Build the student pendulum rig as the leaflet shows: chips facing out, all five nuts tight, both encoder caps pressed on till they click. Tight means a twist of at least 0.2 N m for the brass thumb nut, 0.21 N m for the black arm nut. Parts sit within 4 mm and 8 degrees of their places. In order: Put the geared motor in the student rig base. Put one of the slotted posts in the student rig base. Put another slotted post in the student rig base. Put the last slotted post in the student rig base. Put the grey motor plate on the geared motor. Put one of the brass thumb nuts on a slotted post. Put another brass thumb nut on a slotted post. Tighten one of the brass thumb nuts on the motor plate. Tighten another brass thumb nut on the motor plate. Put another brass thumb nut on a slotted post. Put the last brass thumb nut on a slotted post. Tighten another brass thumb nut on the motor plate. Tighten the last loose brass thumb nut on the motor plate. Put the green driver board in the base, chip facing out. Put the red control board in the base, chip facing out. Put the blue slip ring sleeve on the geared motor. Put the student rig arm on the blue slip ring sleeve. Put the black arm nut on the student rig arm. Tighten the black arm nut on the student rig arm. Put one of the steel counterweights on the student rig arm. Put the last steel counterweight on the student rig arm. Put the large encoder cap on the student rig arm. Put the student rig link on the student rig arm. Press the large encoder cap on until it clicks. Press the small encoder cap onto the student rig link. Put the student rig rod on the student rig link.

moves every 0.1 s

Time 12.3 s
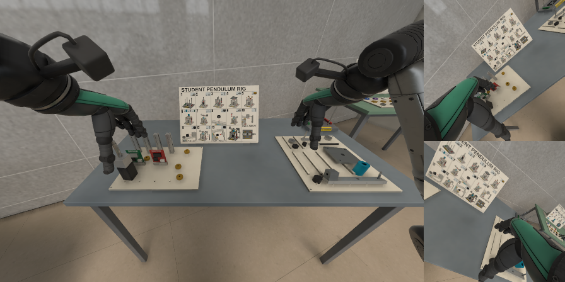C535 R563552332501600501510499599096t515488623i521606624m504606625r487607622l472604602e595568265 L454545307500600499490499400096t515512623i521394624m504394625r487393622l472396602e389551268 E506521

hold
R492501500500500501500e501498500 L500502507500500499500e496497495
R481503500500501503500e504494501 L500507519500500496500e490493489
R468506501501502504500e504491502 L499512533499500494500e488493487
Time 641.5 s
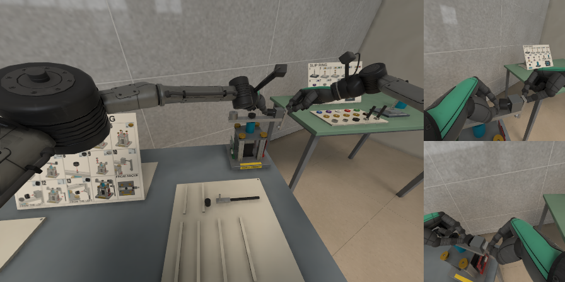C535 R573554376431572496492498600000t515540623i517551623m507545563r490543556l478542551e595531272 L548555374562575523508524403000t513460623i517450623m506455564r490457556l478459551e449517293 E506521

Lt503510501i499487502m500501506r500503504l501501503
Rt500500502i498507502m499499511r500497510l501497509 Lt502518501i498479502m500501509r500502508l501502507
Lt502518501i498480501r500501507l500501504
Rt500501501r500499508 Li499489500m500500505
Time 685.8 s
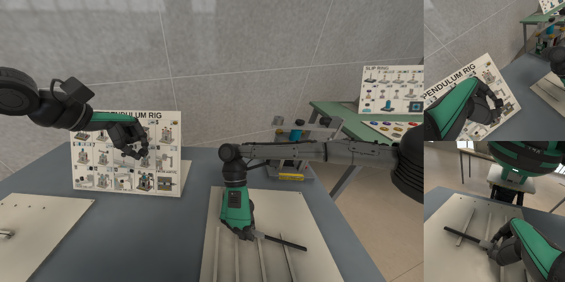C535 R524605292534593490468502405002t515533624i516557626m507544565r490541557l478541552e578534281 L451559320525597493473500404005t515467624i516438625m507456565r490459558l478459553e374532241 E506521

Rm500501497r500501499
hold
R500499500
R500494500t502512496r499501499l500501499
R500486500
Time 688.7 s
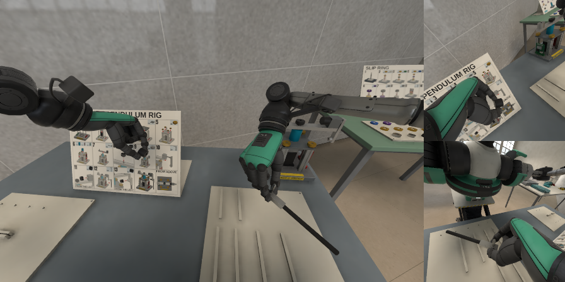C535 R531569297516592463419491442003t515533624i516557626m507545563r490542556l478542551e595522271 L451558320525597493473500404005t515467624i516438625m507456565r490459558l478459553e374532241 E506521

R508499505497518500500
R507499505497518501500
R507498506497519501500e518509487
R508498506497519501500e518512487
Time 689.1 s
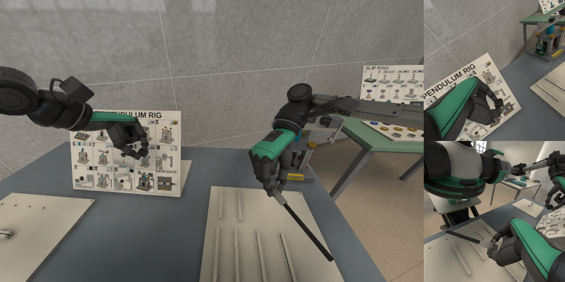C535 R534568299504590456406488467003t515533624i516557626m507545563r490542556l478542551e602524266 L451559320525597493473500404005t515467624i516438625m507456565r490459558l478459553e374532241 E506521

R509499505497518501500e518510485
R508499505497518501500e517511485
R507498505497519501500
R508499505497519501500
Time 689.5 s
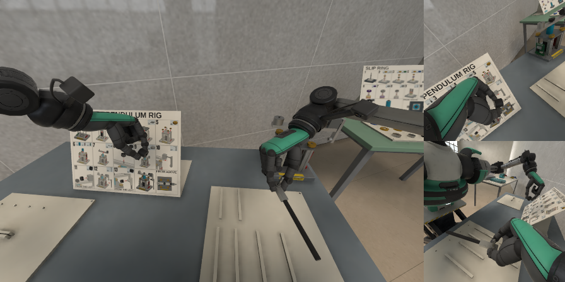C535 R536568301490588453401486494003t515533624i516557626m507545563r490542556l478542551e609529260 L451559320525597493473500404005t515467624i516438625m507456565r490459558l478459553e374532241 E506521

R508498505497518501500
R508498505497518501500
R508498504497519501500
R508499504497519500500
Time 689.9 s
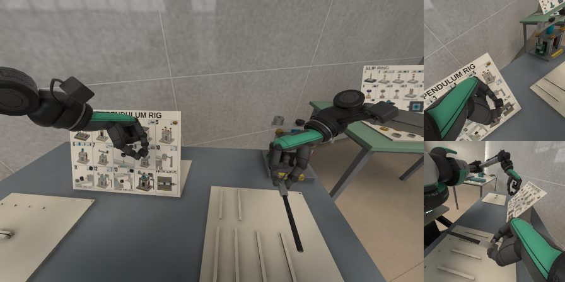C535 R539567303476585454404485522003t515533624i516557626m507545563r490542556l478542551e615530252 L451559320525597493473500404005t515467624i516438625m507456565r490459558l478459553e374532241 E506521

R508499504497518500500
R508499505497518501500e511500481
R508498505497519501500e511499479
R508498504497519501500e510499479
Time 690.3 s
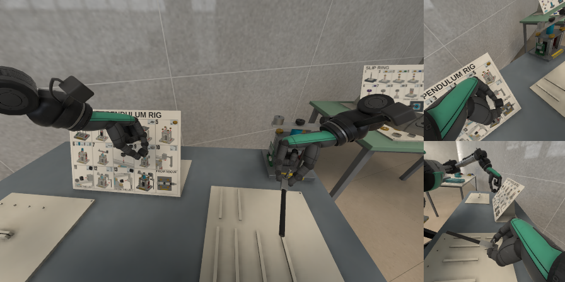C535 R542567306463583458413485548003t515533624i516557626m507545563r490542556l478542551e620530244 L451558320525597493473500404005t515467624i516438625m507456565r490459558l478459553e374532241 E506521

R508498503497519501500
R507499503497518501500
R507499504497518501500
R507499504497519501500
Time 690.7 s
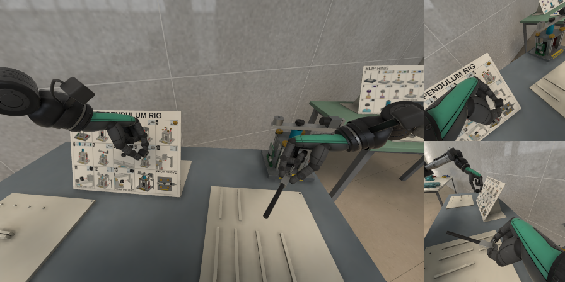C535 R545566308451580466430486570003t515533624i516557626m507545563r490542556l478542551e624531235 L451559320525597493473500404005t515467624i516438625m507456565r490459558l478459553e374532241 E506521

R508498504497519500500
R508498504497518500500
R507498504497518501500
R507499504497519501500
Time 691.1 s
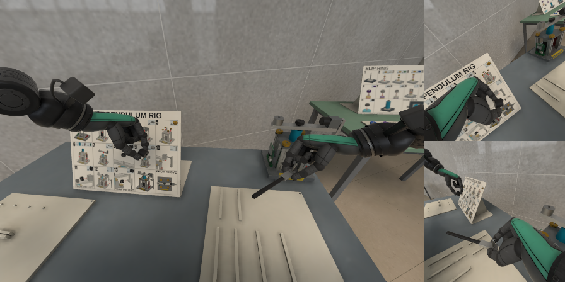C535 R548566310442578477451489587003t515533624i516557626m507545563r490542556l478542551e626532227 L451559320525597493473500404005t515467624i516438625m507456565r490459558l478459553e374532241 E506521

R507499503497519500500
R507499503497519500500
R507499503497518500500
R507499504497518501500
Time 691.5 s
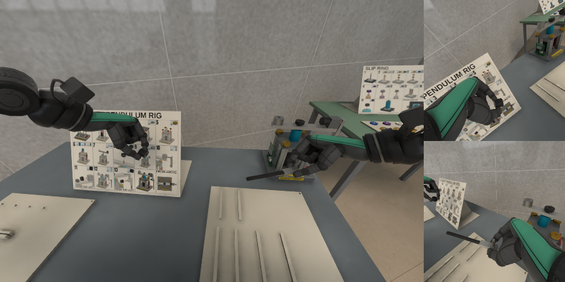C535 R551565312437577490477493597003t515533624i516557626m507545563r490542556l478542551e627534220 L451559320525597493473500404005t515467624i516438625m507456565r490459558l478459553e374532241 E506521

R507498504497519501500
R507498503496519501500
R506498503497518501500
R505499503498515500500
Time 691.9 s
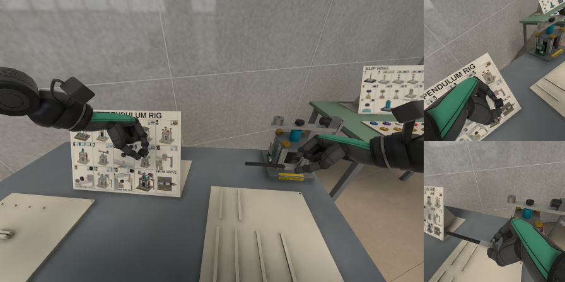C535 R554564314435576504503497600003t515533624i516557626m507545563r490542556l478542551e628535215 L451559320525597493473500404005t515467624i516438625m507456565r490459558l478459553e374532241 E506521

R504499503498511500500
R502499501499506500500
hold
hold
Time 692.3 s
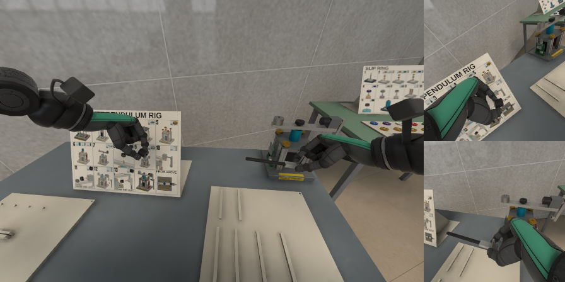C535 R554564315435576508511498599003t515533624i516557626m507545563r490542556l478542551e628535214 L451559320525597493473500404005t515467624i516438625m507456565r490459558l478459553e374532241 E506521

hold
hold
Rt501509498i502490497r500501500
R500500500499500501500t500507498i501492497
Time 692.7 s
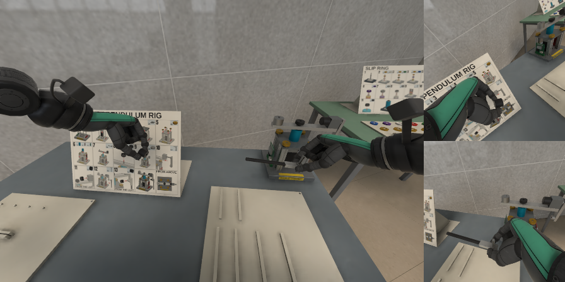C535 R554564315435576508511498599003t515533624i516557626m507545563r490543556l478542551e628535214 L451559320525597493473500404005t515467624i516438625m507456565r490459558l478459553e374532241 E506521

R500500500500500504500t501506499i501493498m500500501l501500501
R501501500501500507500i501494498m500499502r500500501l501499501
R501501499501500511500t501505499i501495499m500499503r500499502l501499502
R501501499501500514500r500499502
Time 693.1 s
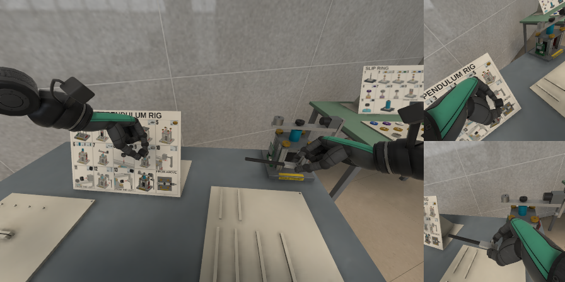C535 R554564314427567508510499599003t515533625i516558626m507544565r490542558l479541552e628536212 L451559320525597493473500404005t515467624i516438625m507456565r490459558l478459553e374532241 E506521

R502501500502500516500m500500502r500499502l500499502
R502501500502500517500m500500502
R502501500502500516500i500496499r500500502
R501502500501500515500t500504499m500500502r500500501l501500501
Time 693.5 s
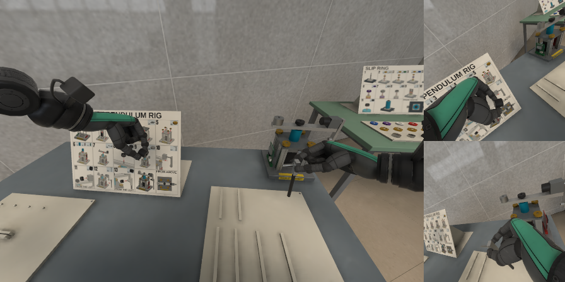C535 R554564315413549510510499599003t515533625i516558626m507544567r490542560l478540554e628538208 L451559320525597493473500404005t515467624i516438625m507456565r490459558l478459553e374532241 E506521

R501501500501500513500t501504499r500500501
R501501500501500510500i501495498
Rl500500501
R500499500500500502500t500504499
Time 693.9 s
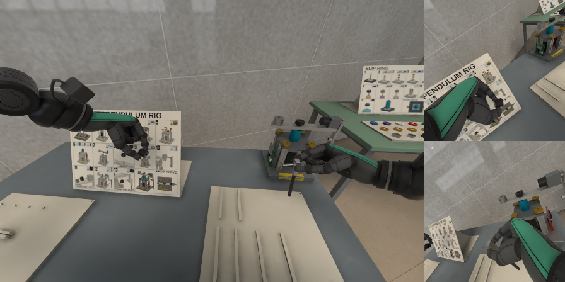C535 R555565315408538510511499599003t515532625i516558626m507544568r490542561l479540555e628539208 L451559320525597493473500404005t515467624i516438625m507456565r490459558l478459553e374532241 E506521

Ri500496499
hold
R500500499t501506498i501494498m500499501r500499501
Rt501511497i502490497m500500499r500500499l501500499
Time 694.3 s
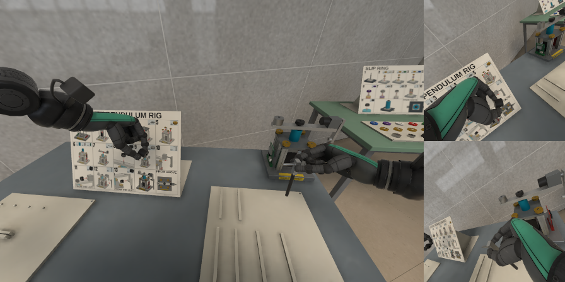C535 R555565315408538510511499599003t515533624i516557626m507544569r490541561l478540555e628539208 L451559320525597493473500404005t515467624i516438625m507456565r490459558l478459553e374532241 E506521

Rt501514496i502487495m500500497r500501498l500501498
Ri502487495r500501497
Ri502486495m500500497r500501497l500501498
Rt502514496m500500497l500501498
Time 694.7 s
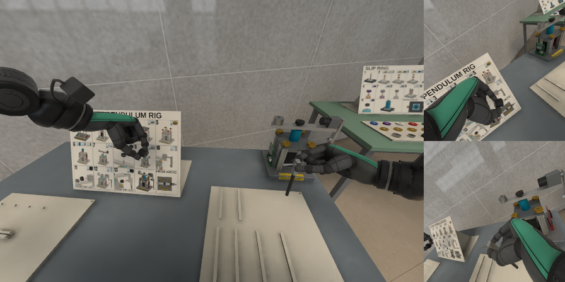C535 R555565315408538510511499599002t515533624i516557626m507544565r490542558l478541553e628539208 L451559320525597493473500404005t515467624i516438625m507456565r490459558l478459553e374532241 E506521

Rr500501498
R500499500500500499500t502512496i502488496m500501498l500500499
R499499500500500495500t502510497i502490497
R499498500499500490500t501508498i501491498
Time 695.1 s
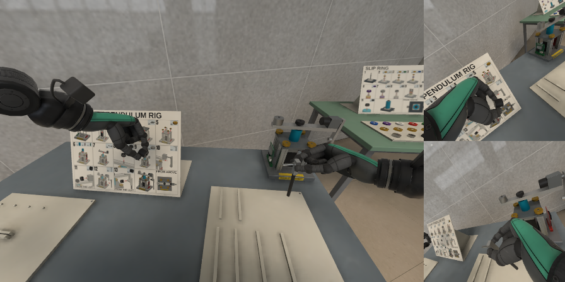C535 R554565315410542510511499599003t515534624i516558626m507545563r490543556l478542551e628539208 L451559320525597493473500404005t515467624i516438625m507456565r490459558l478459553e374532241 E506521

R499498499499500486500t501507498i501492497m500500501
R499498500498500484500t501506498i501493497r500499501l501500501
R498498500498500484500t500506499i501494498m500499502r500499502l501499501
R499497500499500483500t501505499m500499503l501499502
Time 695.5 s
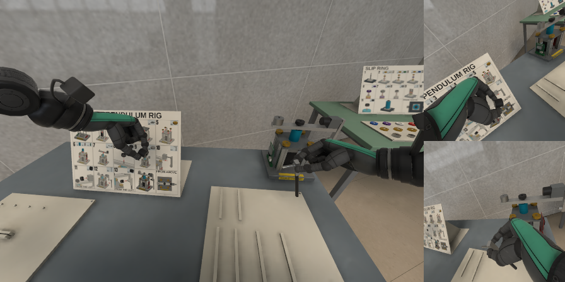C535 R554565315422561509510499599003t515533625i516558626m507545565r490542558l478541552e628537210 L451559320525597493473500404005t515467624i516438625m507456565r490459558l478459553e374532241 E506521

R498498500499500483500r500499502
R498498500498500483500m499500502l500500502
R498498500498500484500i501495499m499500502r500500502
R499498500499500486500t500505499
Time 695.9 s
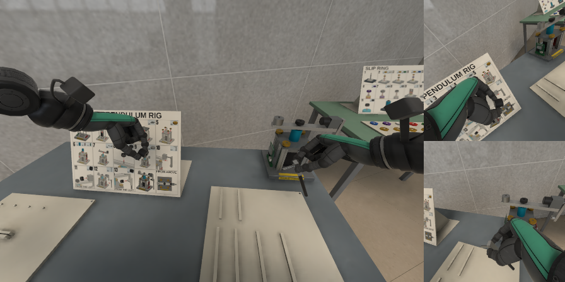C535 R554564315438578507510499599003t515533625i516558626m506544567r490542560l478541554e628535214 L451559320525597493473500404005t515467624i516438625m507456565r490459558l478459553e374532241 E506521

R499498500499500488500r500500501l501499501
R499498500499500490500
R499499500499500494500m500500501
hold
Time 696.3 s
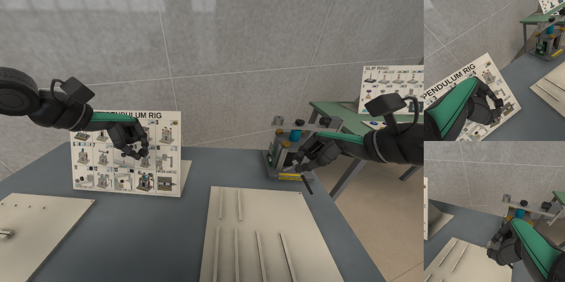C535 R554564315448585506510499599003t515533625i516558626m506544568r490541561l479540555e628534219 L451559320525597493473500404005t515467624i516438625m507456565r490459558l478459553e374532241 E506521

hold
hold
Rt501509497i501491497
Rt501513496i502487495m500500498r500500499l500501499
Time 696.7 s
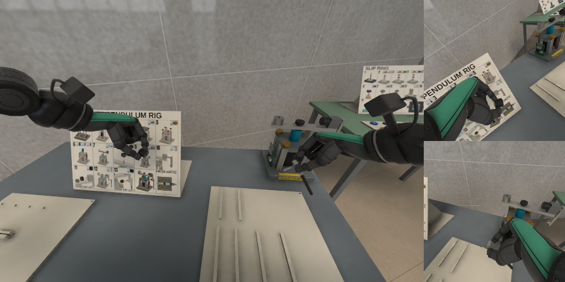C535 R554564315448585506510499599002t515533625i516557626m506544569r490541561l479540555e628534219 L451559320525597493473500404005t515467624i516438625m507456565r490459558l478459553e374532241 E506521

Rt501514495i502486494m500500497r500501497l500501498
Ri502486495
Rm500500497r499501497l500501498
Rm500500497l500501498
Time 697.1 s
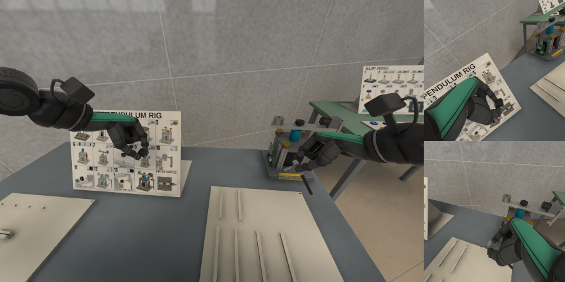C535 R554564315448585506510499599002t515534624i516557626m506544565r490542557l478541553e628534219 L451559320525597493473500404005t515467624i516438625m507456565r490459558l478459553e374532241 E506521

R500500500500500499500t502512497i502488496
R499499500500500497500t502509498i502490497m500501498r500501499
R499499500500500494500t501508498i501492497
R499499500499500491500t501507498i501493498m500500501
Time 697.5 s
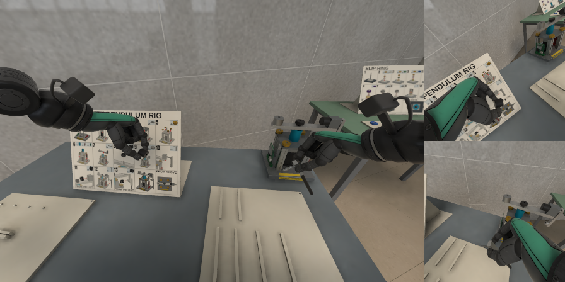C535 R554564315453588506510499599003t515533625i516557626m506545563r490543556l478542551e627533220 L451559320525597493473500404005t515467624i516438625m507456565r490459558l478459553e374532241 E506521

R499499500499501489500t501506498i501494498r500499501l500499501
R498498500499501488500m500499503r500499502
R498499500499500488500t501505499i501495499r500499503l501499502
R498499500499500490500t500505499m500499503
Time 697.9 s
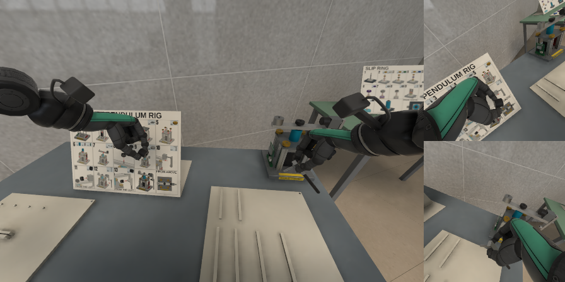C535 R554564315468595505511499599003t515533624i516558626m506544566r490542559l478541553e626531226 L451559320525597493473500404005t515467624i516438625m507456565r490459558l478459553e374532241 E506521

R499499500499500492500r500499502l501500502
Rm500500502
Rr500500501
Rt501504499m500500501r500500501l500499501
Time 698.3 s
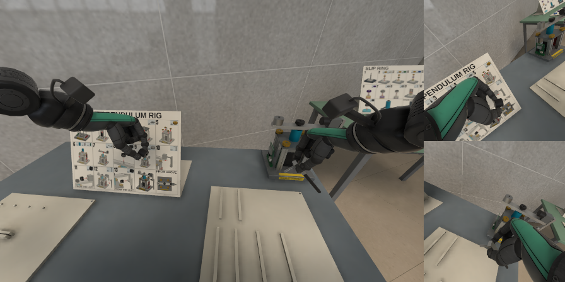C535 R554564315473596504511499599003t515533625i516558626m506544568r490541560l479541555e626529229 L451559320525597493473500404005t515467624i516438625m507456565r490459558l478459553e374532241 E506521

Rm500500501
hold
Ri500496498r500500501
R500500499500500499500
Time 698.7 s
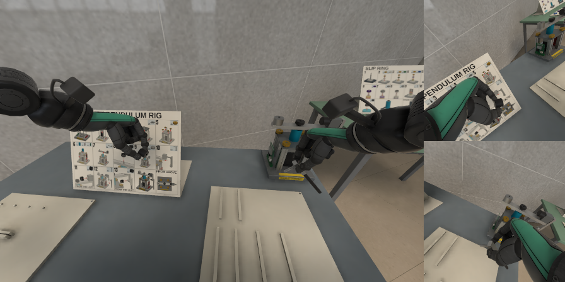C535 R554564315473596504511499599003t515532625i516558626m506544569r490541561l478540555e626529229 L451559320525597493473500404005t515467624i516438625m507456565r490459558l478459553e374532241 E506521

R500499499500500497500m500500501e499495504
R499499500500500494500l501500501e497492508
R499499500499500493500t500504499
R499500500499500493500
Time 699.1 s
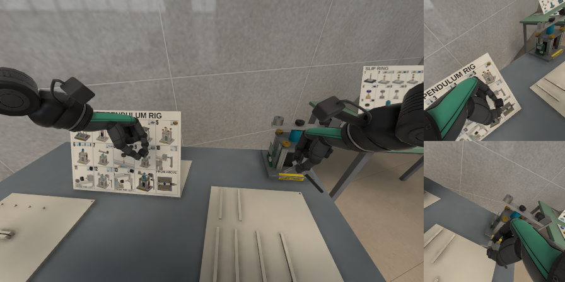C535 R554564315481598503511499599003t515532625i516558626m506544570r490541562l479539556e625527231 L451559320525597493473500404005t515467624i516438625m507456565r490459558l478459553e374532241 E506521

R499499500499500495500
R499499500500500497500
Rr500500501
R500500499500500499500
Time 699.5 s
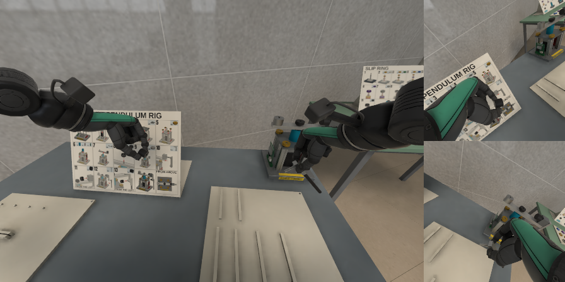C535 R554564315485599503511498599003t515532625i516558626m506544570r490541562l479539556e624526233 L451559320525597493473500404005t515467624i516438625m507456565r490459558l478459553e374532241 E506521

hold
hold
hold
Rt500508498i501493498
Rt501512496i502488496m500500498r500500498l500501499
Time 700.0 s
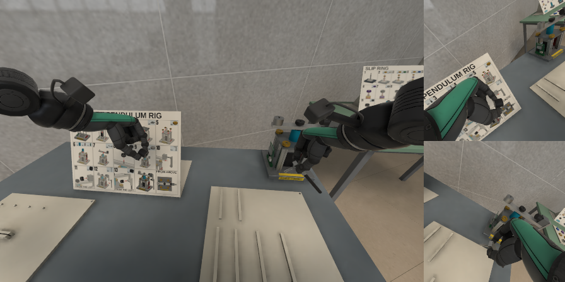C535 R554564315486599503511499599003t515533624i516557626m506544570r490541563l479540556e624526233 L451559320525597493473500404005t515467624i516438625m507456565r490459558l478459553e374532241 E506521

Rt501515495i502486495m500500497r500500497l500500498
Rm500500497l500500498
Rm500500497r500500497l500501498
Rm500500497l500501498
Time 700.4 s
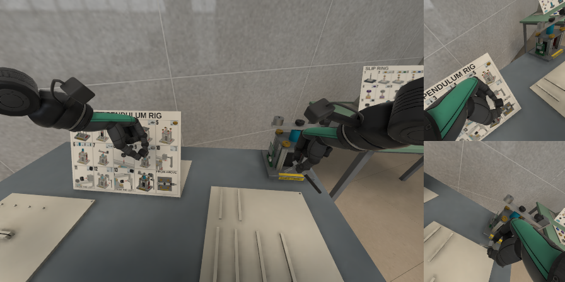C535 R554564315485599503511499599002t515534624i516557626m506544566r490541559l479540554e624526233 L451559320525597493473500404005t515467624i516438625m507456565r490459558l478459553e374532241 E506521

R501499500500500501500 L501500500
R505500502501499504500m500501497r500501498l500501498 L510503503
R509500504503498507500 L521507506500502501500
R515501506504497511500 L532510509501503501500
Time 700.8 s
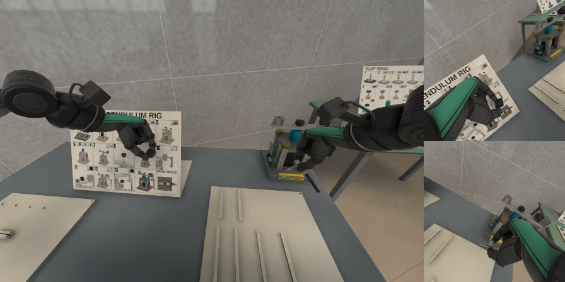C535 R556564316479598505509497600002t515534624i516557626m506545563r490542557l478542552e625528230 L457561322524597492471499404005t515467624i516438625m507456565r490459558l478459553e375530245 E506521

R518500507505496514500r499501499 L539512511501504502500
R520501507506496515500 L544514512501504502500
R520501508507496516500 L545515512501504501500e524483538
R521501509507496517500 L546516512501505501500e528483538
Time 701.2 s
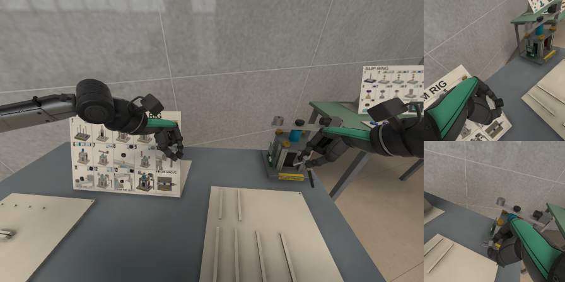C535 R564565319457590511504490599002t515534624i516557626m506545563r490543556l478542551e628534218 L475567327521597492465499406005t515467624i516438625m507456565r490459558l478459553e383523259 E506521

R521501508506496517500 L546515513501505502500
R521501508506496516500 L546516513501504502500
R521501509506496516500 L545516513501504501500
R520501509507497516500 L543517512501504501500e535496531
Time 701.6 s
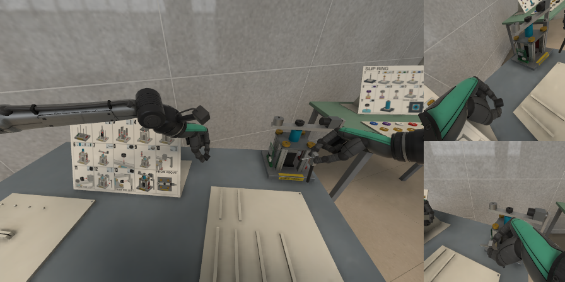C535 R572565323437576515502482598002t515534624i516557626m506545563r490543556l478542551e628536212 L494574333517598491459499409005t515467624i516438625m507456565r490459558l478459553e397519275 E506521

R518501508506497515500e501503496 L540518511501504501500e535497526
R515501506505497512500 L533516509501503501500
R512499505504498510500 L524512507501502500500
R506500502503499506500 L513507504501501500500
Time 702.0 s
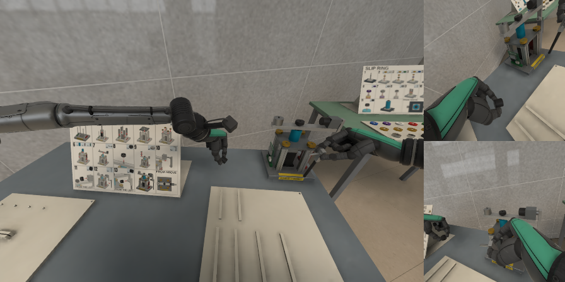C535 R578565326425563518502476597002t515534624i516557626m506545563r490543556l478542551e628537211 L506581336515598490455498411005t515467624i516438625m507456565r490459558l478459553e409519284 E506521

Lt500494498i500505499
Lt500496499i500504500m500500501l501501501
Lm500500502r500500501
R500499500 Li501505499
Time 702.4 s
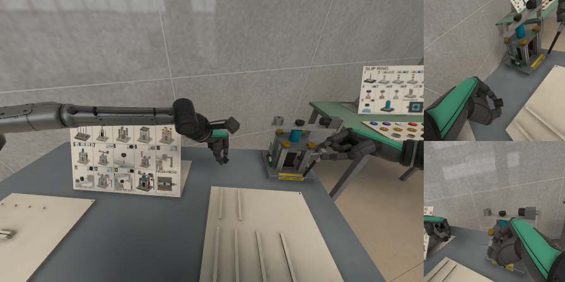C535 R578565326424563518502475597002t515534624i516557626m506545563r490543556l478542551e628537212 L507581336515598491455499411005t515467624i515437626m507456567r490459559l479460554e411519285 E506521

Lr500500501l500500501
L500499500 B499498495
B496492481
B493485463
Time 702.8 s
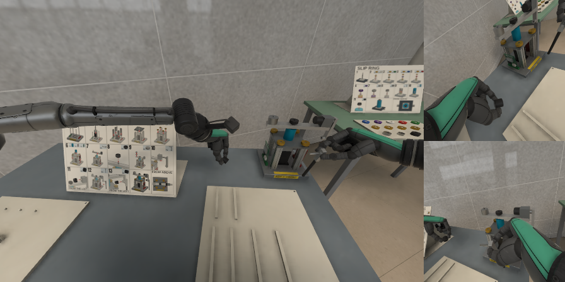C535 R578565326425563518502475597002t515534624i516557626m506545563r490543556l478542551e628537213 L507581336516598491455499411005t515467624i516437626m507456567r490459560l479459554e410519284 E506521

B491480451
B490480450
B492484460
B496491477
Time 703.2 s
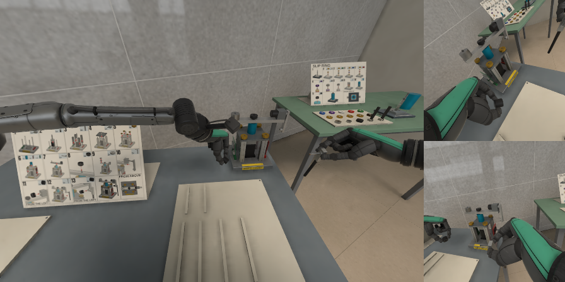C535 R578565326424562518502474597002t515534624i516557626m506545563r490543556l478542551e626538213 L507581337515599491455499411005t515467624i516437626m507456567r490459560l479459554e408519285 E506521

hold
hold
hold
hold
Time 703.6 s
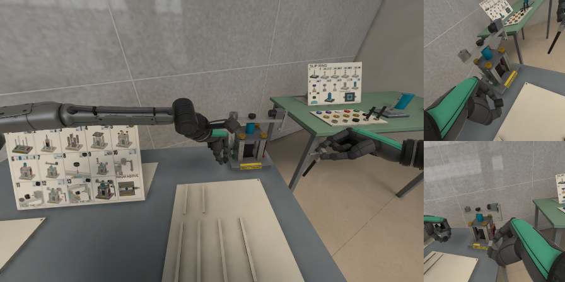C535 R578565326424563518502475597002t515534624i516557626m506545563r490543556l478542551e628537211 L507581336515598491455499411005t515467624i516437626m507456567r490459560l479459554e411519285 E506521

hold
hold
hold
hold
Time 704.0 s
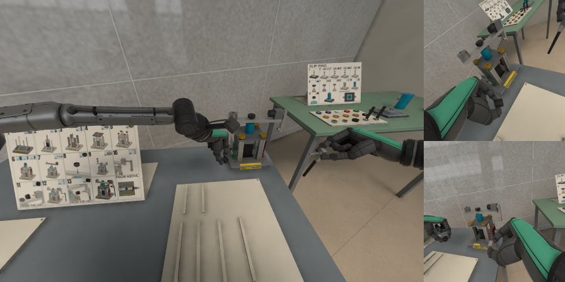C535 R578565326424563518502475597002t515534624i516557626m506545563r490543556l478542551e628537211 L507581336515598491455499411005t515467624i516437626m507456567r490459560l479459554e411519285 E506521

hold
hold
R502501511 L501497501
R504503525 L501496502501501500500
R507505537 L501497502
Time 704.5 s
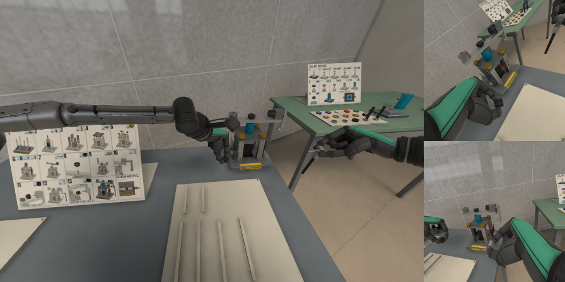C535 R579565331424563518502475597002t515534624i516557626m506545563r490543556l478542551e628537217 L507580337515598492455500411005t515467624i516437626m507456567r490459560l479459554e411519285 E506521

R509507545
R509506550500500499500
R509506551e486509549
R509506552e481516549
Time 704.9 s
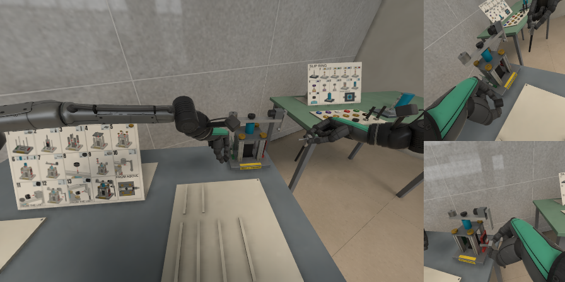C535 R583568351424563517501475597002t515534624i516557626m506545563r490543556l478542551e623538237 L507579337515599492454500411005t515467624i516437626m507456567r490459560l479459554e411518285 E506521

R510508552t502513496e475520551
R509505551e468519551
R507506546e461517551
R497505533500501499500e468512537
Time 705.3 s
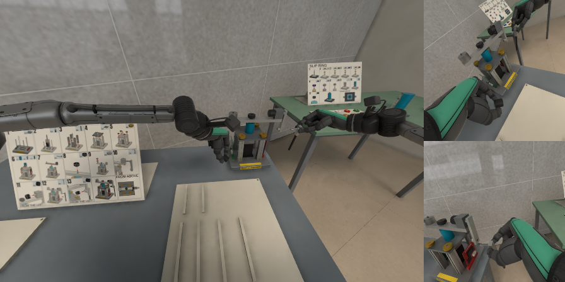C535 R586571372424563517501476597003t515534624i516557626m506545563r490543556l478542551e610546259 L507580337515599492454500411005t515467624i516437626m507456567r490459560l479459554e411519285 E506521

R487504520e480508520
R489502509
hold
hold
